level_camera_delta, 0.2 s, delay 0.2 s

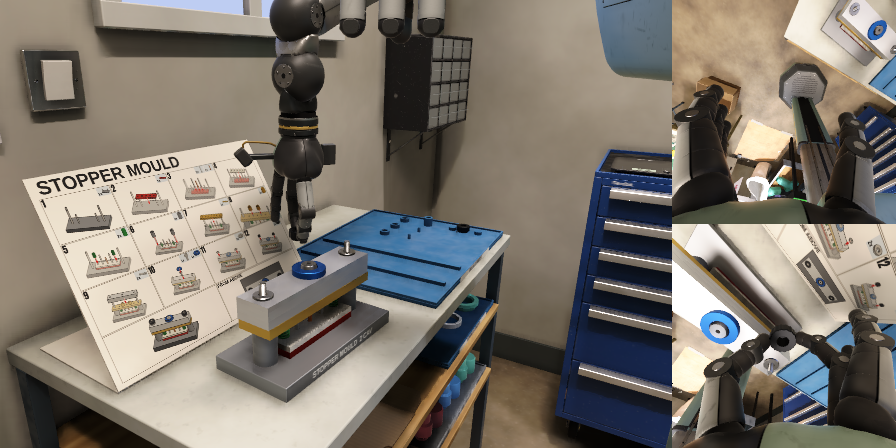R -57 258 775, -1 100 1, -31 -1 95, 26, tips 0 -24 145, 23 78 145, 0 20 146, -23 79 144. L 44 -27 397, 0 100 0, 15 0 99, 126, tips 0 76 145, 23 -74 147, 0 -74 147, -23 -74 147. Base. Camera 418, 0 31 95, 100 -1 0

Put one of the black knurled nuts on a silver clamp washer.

R482485403502472500485t500513496i500500500m500482493r500500500 L500500500 B500500500
